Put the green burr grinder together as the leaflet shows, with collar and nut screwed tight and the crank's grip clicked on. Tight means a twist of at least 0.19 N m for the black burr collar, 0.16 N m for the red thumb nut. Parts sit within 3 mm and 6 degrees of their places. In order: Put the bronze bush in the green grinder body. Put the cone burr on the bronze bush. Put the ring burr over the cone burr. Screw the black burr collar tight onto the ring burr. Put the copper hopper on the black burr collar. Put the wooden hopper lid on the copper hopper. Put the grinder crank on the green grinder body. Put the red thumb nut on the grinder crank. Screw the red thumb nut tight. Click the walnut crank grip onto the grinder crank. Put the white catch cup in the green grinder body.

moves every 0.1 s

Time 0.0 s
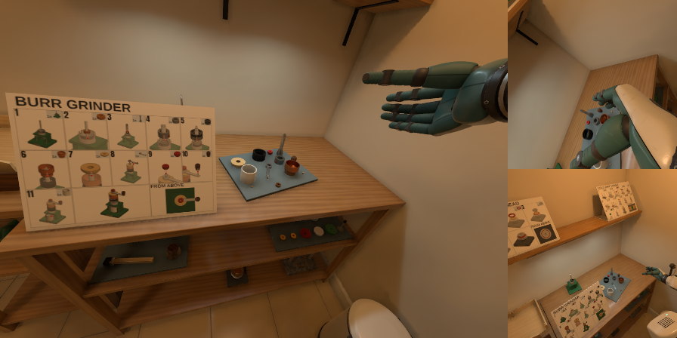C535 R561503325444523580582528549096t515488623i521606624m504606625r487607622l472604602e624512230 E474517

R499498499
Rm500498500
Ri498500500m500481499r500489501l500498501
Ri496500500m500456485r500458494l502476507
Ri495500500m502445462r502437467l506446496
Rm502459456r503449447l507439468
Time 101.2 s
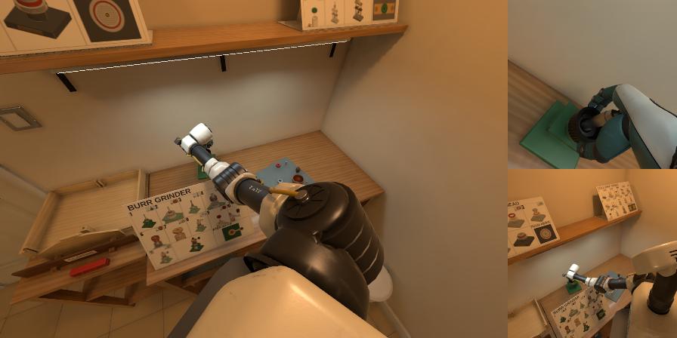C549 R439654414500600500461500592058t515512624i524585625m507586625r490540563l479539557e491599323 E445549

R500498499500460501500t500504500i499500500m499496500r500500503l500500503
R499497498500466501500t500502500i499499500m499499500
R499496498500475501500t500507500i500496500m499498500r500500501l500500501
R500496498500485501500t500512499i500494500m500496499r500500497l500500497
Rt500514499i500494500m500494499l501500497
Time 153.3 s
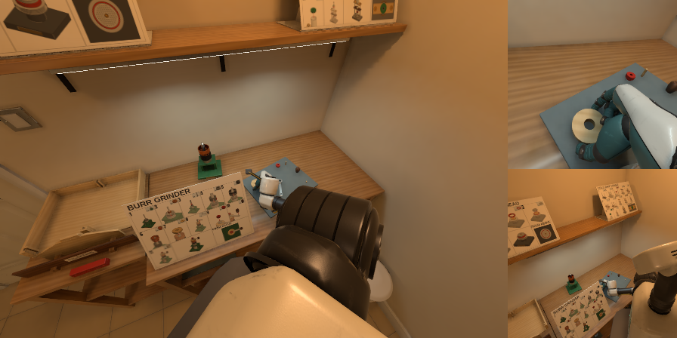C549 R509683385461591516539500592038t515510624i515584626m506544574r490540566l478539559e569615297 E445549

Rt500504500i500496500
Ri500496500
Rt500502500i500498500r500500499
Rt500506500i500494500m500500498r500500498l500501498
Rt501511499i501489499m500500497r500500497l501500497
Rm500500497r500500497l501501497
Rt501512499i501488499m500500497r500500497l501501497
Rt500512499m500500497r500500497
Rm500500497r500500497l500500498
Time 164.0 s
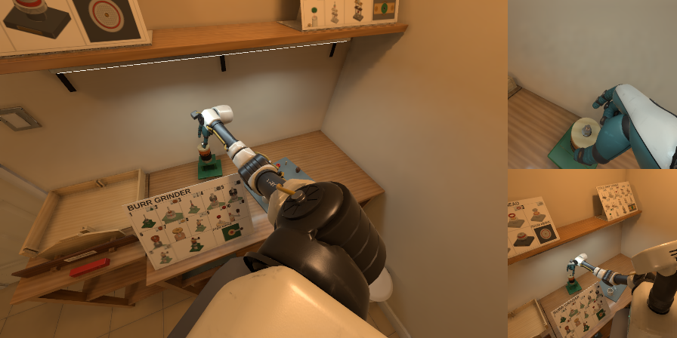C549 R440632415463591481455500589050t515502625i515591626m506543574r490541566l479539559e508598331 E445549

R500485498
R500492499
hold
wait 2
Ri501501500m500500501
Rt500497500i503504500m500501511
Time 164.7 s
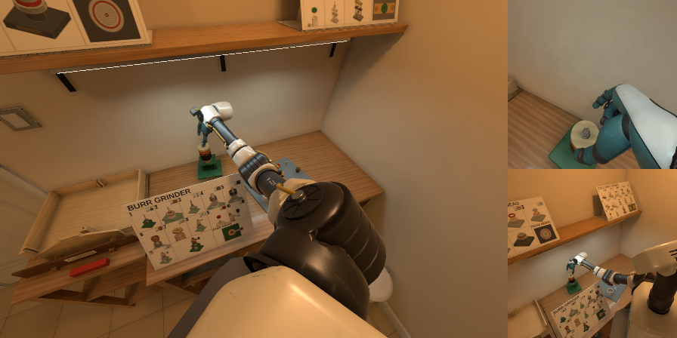C549 R440630415463591481454500589050t515502625i515592626m506543574r490541566l479539559e508597332 E445549

R500498498t500492500i505509500m499511532
Rt500488499i506512499m499540547
Rt500489498i506508499m501559537
Ri504505499m501545518
Rm501526502
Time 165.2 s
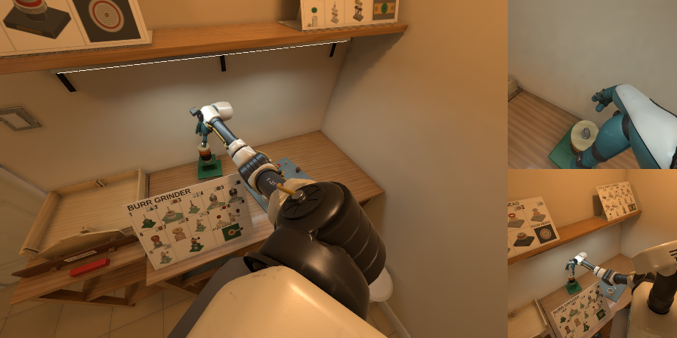C549 R440630415463591481454500589092t515489623i522604625m506589625r490541566l479539559e508597332 E445549

Rm500511500
hold
Rm500503500
hold
R501493498t500517501i500488501m500488499
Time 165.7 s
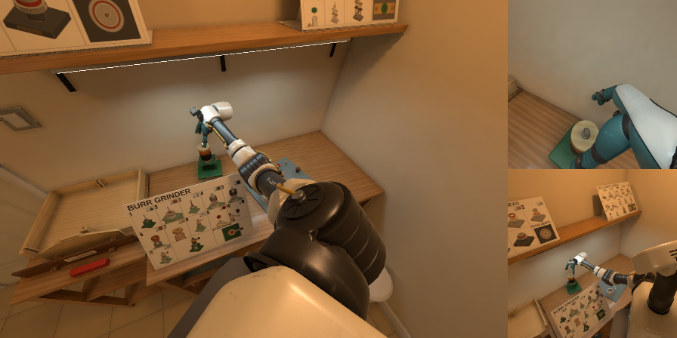C549 R440630415463591481454500589096t515488623i523606624m506606626r490541566l479539559e508597332 E445549

R501483498m500488500
R507474498500502500500t500515501i500487500m500488500
R518469497500504499500t500514500i500489500m500488500
R532479497501507498500t500514500i500488500m500488500
R543499497501510498500t500513500i500488500m500488500
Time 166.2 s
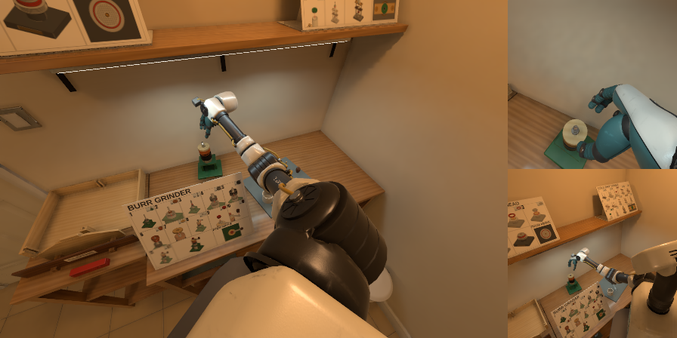C549 R449620414463592484461500592054t515514624i523583625m506584625r490541566l479539559e515598333 E445549

R550518496501512498500t500509500i500488500m500488500
R551525496500512498500t500502500i500495500m500490500
R549525495500512498500t500501500i500495500m500495500
R548525495500513497500t500499500i500499500m500499500
R549526494501514497500t501505499i500496499m500498499r500500499l500501499
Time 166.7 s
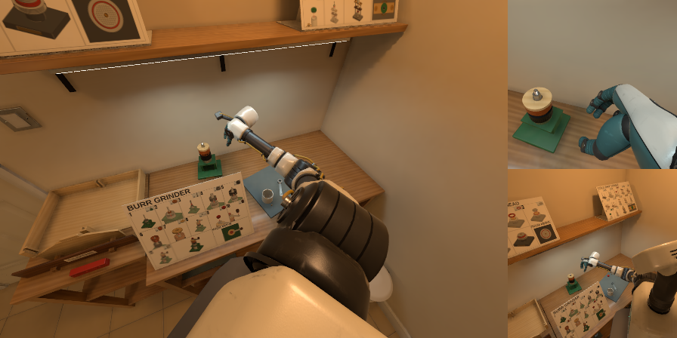C549 R472632413464593493481501598040t515519624i523574625m506574625r490541566l479539559e544601329 E445549

R549526493501515497500t500501500i500499500m500499500r500499500l500501500
R548525492500517496500t500505500i500497500m500496500r500500499l500500499
R547524492499518496500t500501500i500500501m500499500r500500501l500500501
R544523492499519496500t500506499i500497499m500497499r500500499l500500499
R540521491500519495500t500498500i500501500m500501500r500500501l500500501
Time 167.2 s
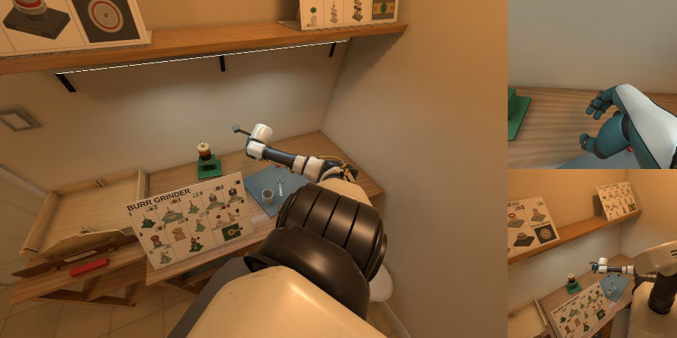C549 R497645411470595503511501599032t515524624i523572625m506571625r490540565l479539559e565595325 E445549

R536518491499519495500i500501500
R533517490499520496500
R529515490499520496500
R528514490498520496500
R526512490497519496500
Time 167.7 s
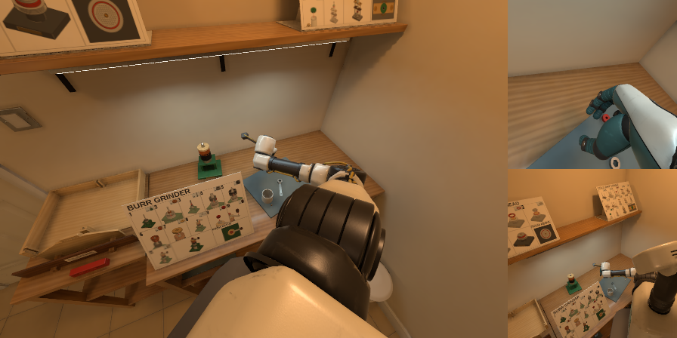C549 R516655406480597511548500587035t515522624i523572625m506572625r490540566l478539560e570596321 E445549

R523511490497519496500
R521510490497519496500
R519508490497519496500
R518508489497519496500
R517507489497519496500
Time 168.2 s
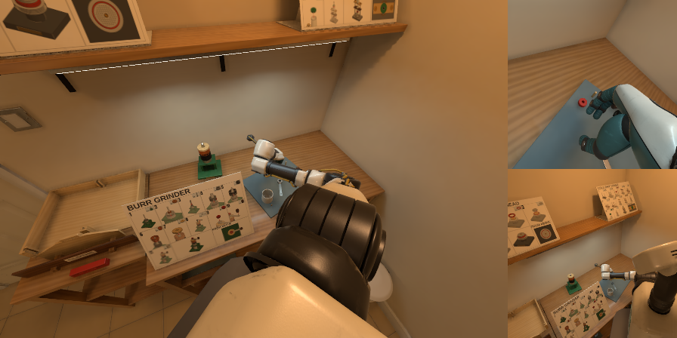C549 R527661401490599511575501566035t515522624i523572625m506572625r490540566l478539560e567601318 E445549

R516506490497519497500
R514506490497519497500
R513505489496519497500
R512504489496519498500
R512504489496519498500
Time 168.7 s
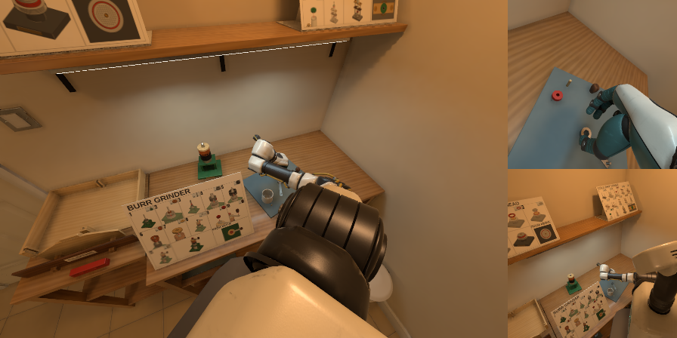C549 R535664396497600507593500536035t515522624i523572625m506572625r490540566l478539560e561606317 E445549

R511503490496519498500
R510505490496518499500
R509508490496517499500
R507514492497514499500
R504519494498510499500
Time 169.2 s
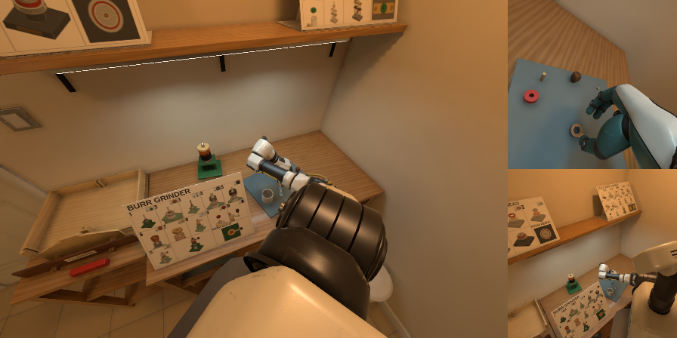C549 R540670391500600501600500508035t515522624i523572625m506572625r490540566l478539560e555608318 E445549

R503522496499506500500
R501520497
R500514499500501500500
hold
hold
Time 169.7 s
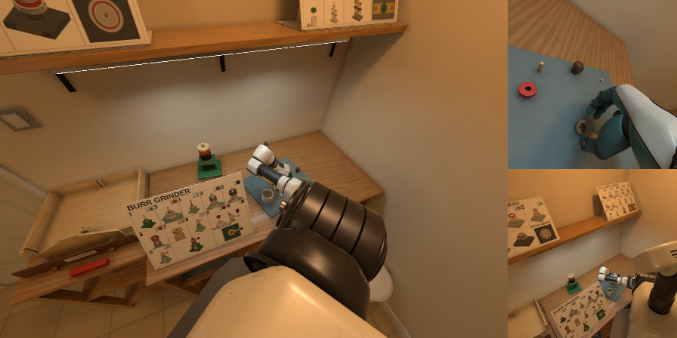C549 R541678391500600500600500504035t515522624i523572625m506572625r490540566l478539560e548612317 E445549

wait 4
R499498500
hold
hold
hold
R499505498t500503500i500498500m500499500
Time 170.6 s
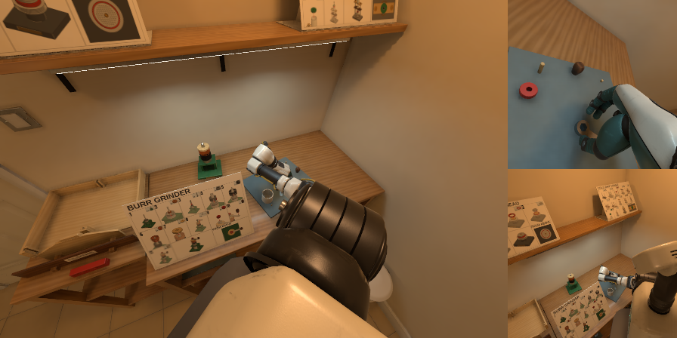C549 R541678391500600500600500504035t515522624i523572625m506572625r490540566l478539560e548612317 E445549

R499510498t501509499i500496499m500496499r500500498l501500498
R499513498t500504500i500498500m500498500r500500499l501500500
R500510499t501509498i500495499m500495499r500500498l500500498
R500506499t499496501i500501501m500501501r500500501l500500501
Rt499495501
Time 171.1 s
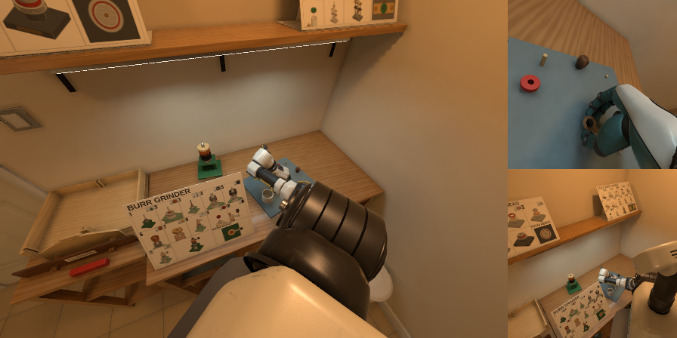C549 R541684391500600500600500504024t516529623i523568625m506568625r490540565l479539558e544614316 E445549

hold
Rt500504500i500495500m500495500
hold
Ri500493500m500495500
Rt500504500i500494500m500495500
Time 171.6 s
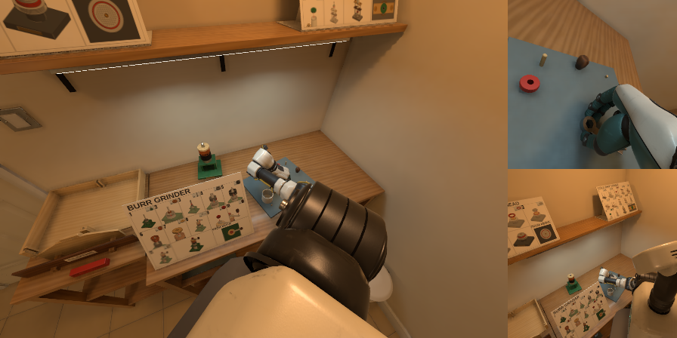C549 R541684391500600500600500504022t515528624i523566626m506565625r490540566l479539560e544614316 E445549

Rt500499500i500499500m500495500
Rt500501500i500497499m500499500
Rt501508498i499494498m500498498r500500499l500500499
Rt502515496i499492498m500496497r500500497l500500497
Ri499492498m500495498l501500497
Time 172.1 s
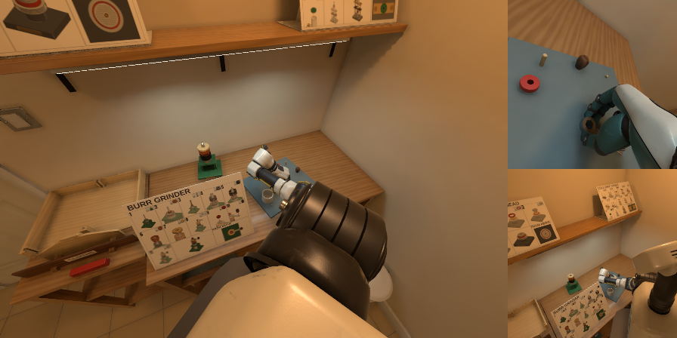C549 R541684391500600500600500504020t515528624i524563626m506563625r490540565l479539559e544614316 E445549

Rr500500497
Ri499491497r500500497l501501498
Rl500500498
Rr500500497l500500498
Rr500500497l500500498
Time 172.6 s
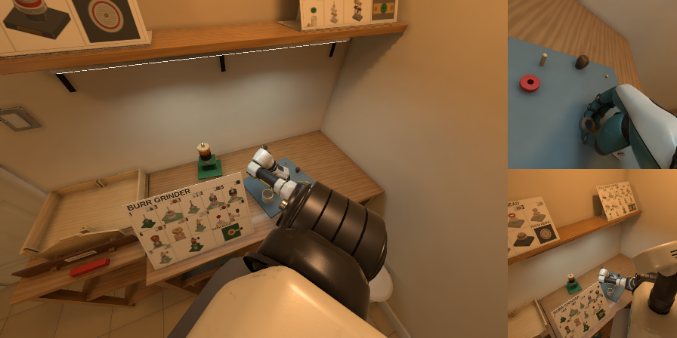C549 R541684391500600500600500504017t515530624i524563626m506561625r490540561l479539555e544614316 E445549

hold
Rr500501498l500501498
R500493499
R500485499
R499474500500499500500r500501499l500501499
R497465502500497500500
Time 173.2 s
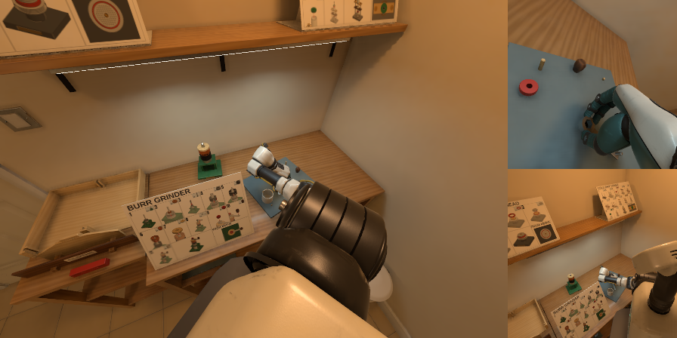C549 R541679391500600500600500504017t515530624i525563626m506561625r490541558l478541552e548612317 E445549

R494462508500493500500t502514496i498490497m500496498r499501499l500501499
R489465515500488500500t502516495i498489497r499501499
R483470519500484500500t503518495i497488497m500495498
R479474519500482500500r500501499
R475475518500480500500i498487496
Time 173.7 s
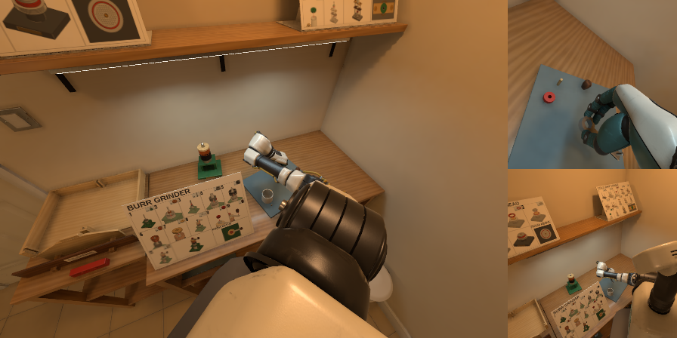C549 R535664397500600500597500523016t515531624i524564626m506561625r490542556l478542551e551608321 E445549

R473475515500480500500
R471476513500481500500
R469476512500481500500
R466475511500481500500
R464475509501481500500
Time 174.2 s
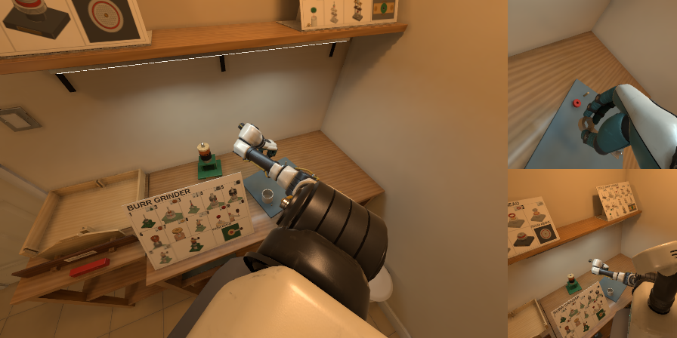C549 R519651406500600499581500558016t515531624i525564626m506561625r490543556l478542551e543608323 E445549

R463475508501481500500
R462476507500481500500
R461475507500481500500
R460475506500481501500
R459475505500481501500
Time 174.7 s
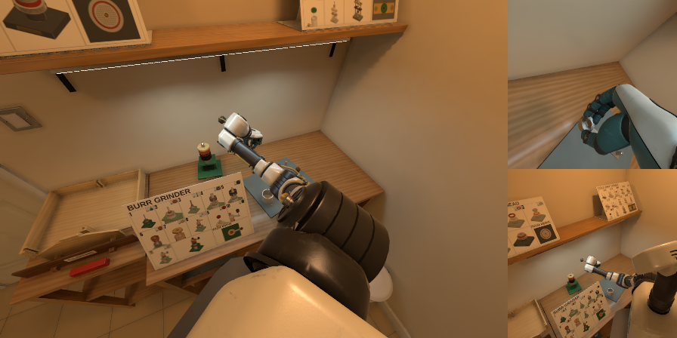C549 R499639410500600500557500582016t515531624i525564626m506561625r490543556l478542551e531609325 E445549

R458475504500481500500
R457475503501481500500
R456474503501481500500
R455475502500481500500
R455474502500481501500
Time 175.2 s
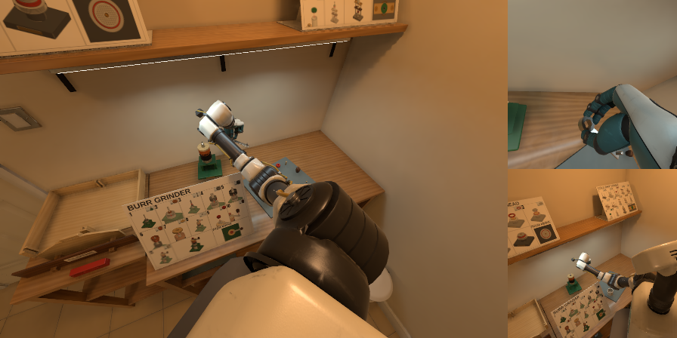C549 R476626412501600499526500597016t515531624i525564626m506561625r490543556l478542551e514606327 E445549

R454474501500481501500
R455475501501481500500
R455476501501481500500
R455478501500481501500t503517494i497486495
R458486501500482501500
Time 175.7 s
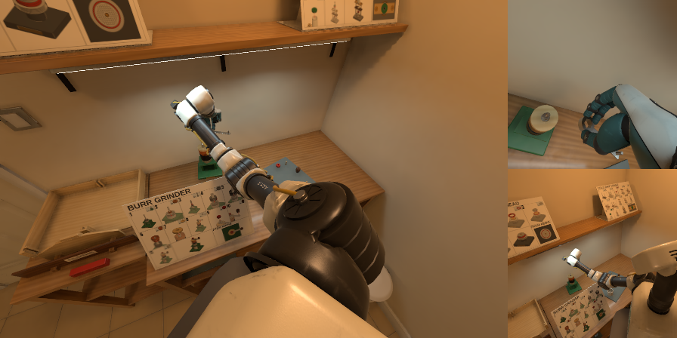C549 R453615414500600499491501600016t515531624i525563626m506561625r490543556l478542551e496597328 E445549

R465497501501485500500
R474508500501489500500
R482516499500492501500
R490522499500495501500m500497499
R495525499
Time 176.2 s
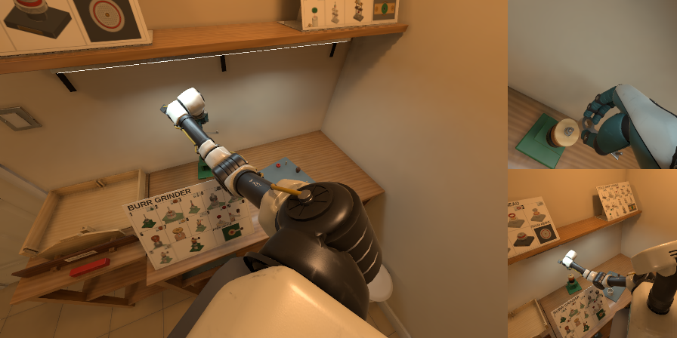C549 R440620415500600499472501596016t515531624i525563626m506560625r490543556l478542551e490593327 E445549

R498524498
R499520498
R500513498
hold
hold
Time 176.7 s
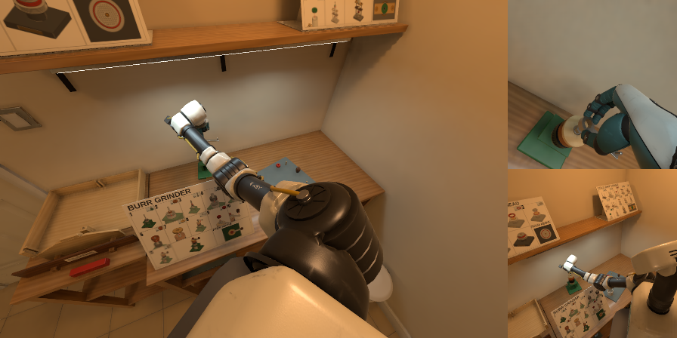C549 R439630415500600499472500596016t515531624i525563626m506561625r490543556l478542551e490596325 E445549

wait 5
R501498498
hold
hold
hold
R500497498501499499500
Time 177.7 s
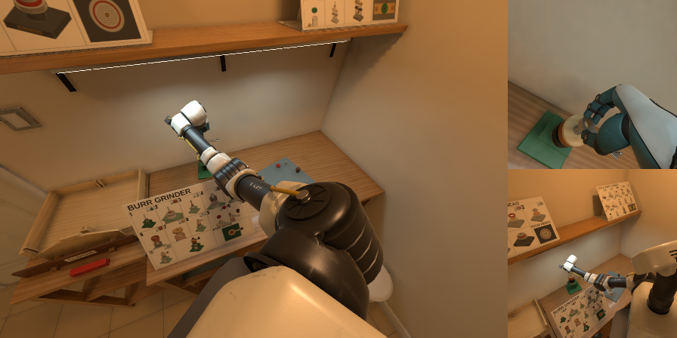C549 R439630414500600500472500596016t515531624i525563626m506561625r490543556l478542551e490596325 E445549

R501498498502498498500
R500499498502498498500
R500499498501498498500
R500498498501498498500t504517494i496486495
R501498498502498498500
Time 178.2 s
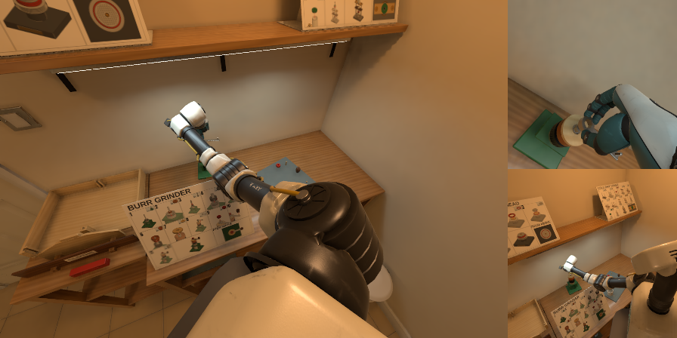C549 R439630414503600502469499595016t515531624i524563626m506561625r490543556l478542551e490596324 E445549

R501499498
R501499498502499498500
R501499498502498498500
R501499498502498498500
R501498499502498498500
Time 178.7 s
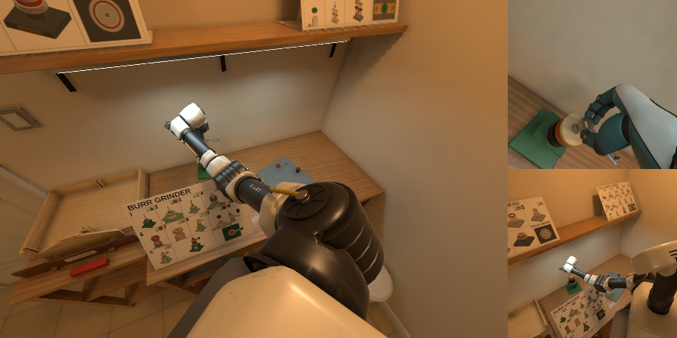C549 R440631415507600506466497594016t517531624i523564626m506560625r490543556l478542551e490597324 E445549

R501499499
R501500498501499498500t501517495
R501501498501499498500
R500505498501499499500
R500508498
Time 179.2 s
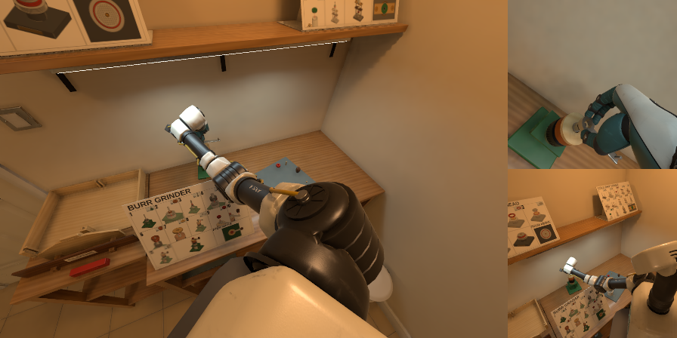C549 R440633415509599507464496593016t516531624i523564626m506560625r490543556l478542551e490598323 E445549

R500506498
hold
hold
hold
R501498499500498500500
R501498499500496501500
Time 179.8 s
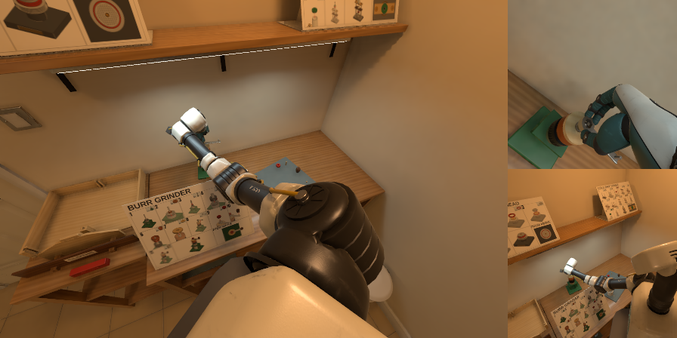C549 R440635415509599508463496593016t516531624i523564626m506560625r490543556l478542551e490599323 E445549

R501498499500495501500t500517494m500498499
R501497499499495501500
R500497499499496501500
R500497499499496500500
R500498498
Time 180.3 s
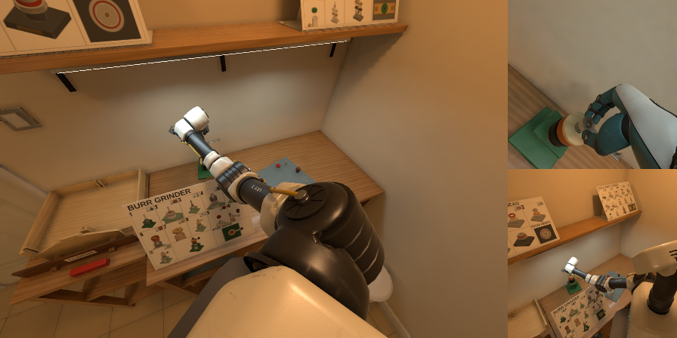C549 R440635415507600507455497589016t514531624i523564626m506561625r490543556l478542551e492599324 E445549

hold
hold
R501498498501501501500
R501498497502502502500
R501498497502502502500
R500498497502502502500
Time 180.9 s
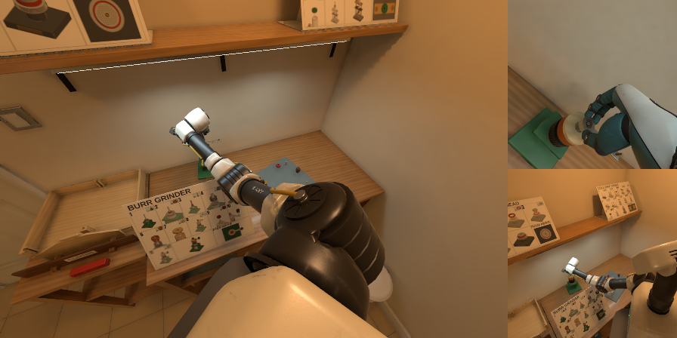C549 R440635415505600508457495590016t514531624i523564626m506561625r490543556l478542551e493600323 E445549

hold
hold
hold
hold
R500499499
R500500499
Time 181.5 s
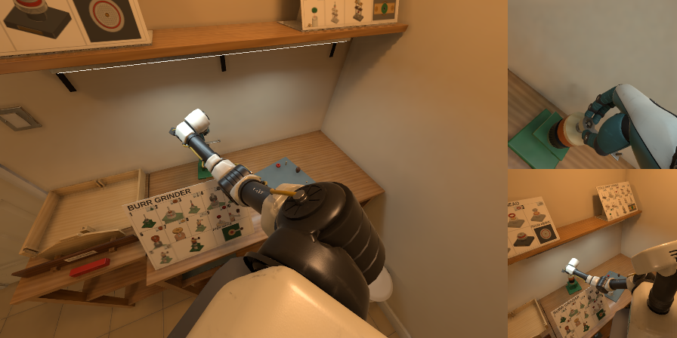C549 R440635415504599509458493590016t514531624i523564626m506561625r490543556l478542551e493601323 E445549

hold
R500499499500499500500
R500498498500497500500
R501498498500498500500
R501498497500502500500
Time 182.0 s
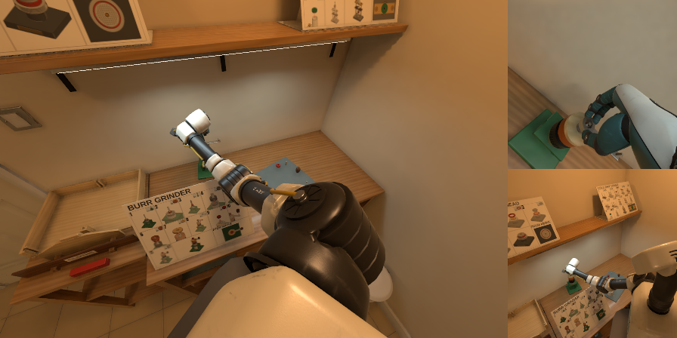C549 R440636415504599509455494589016t514531624i523564626m506561625r490543556l478542551e494601323 E445549

R501498497500505500500
R501498498500504500500t503516495i499485495
hold
R501498499500497500500
R501499499501495500500
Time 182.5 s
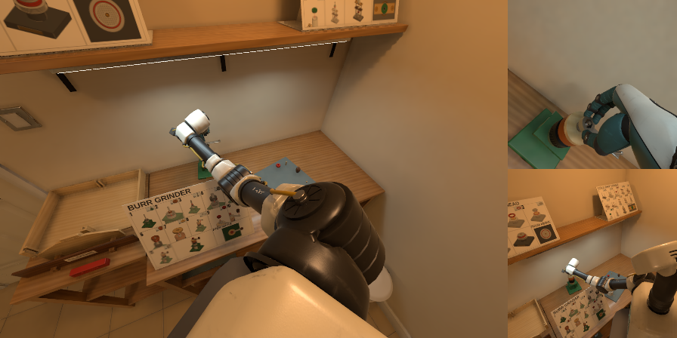C549 R440636415504600509459494591016t514531624i525563626m506561625r490543556l478542551e493601323 E445549

R500499499501496500500
R500499499500499500500
R500499498499502500500
R500500498500503500500
R500502498
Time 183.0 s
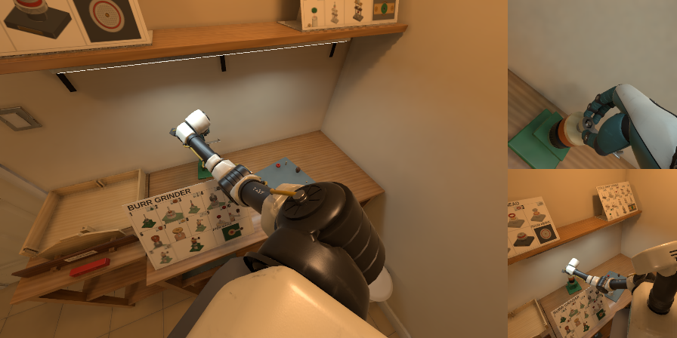C549 R440636415504600509458493590016t514531624i525563626m506561625r490543556l478542551e493601323 E445549

R500504498
R500502498
R500501498t504517495
R500501498
R500501498
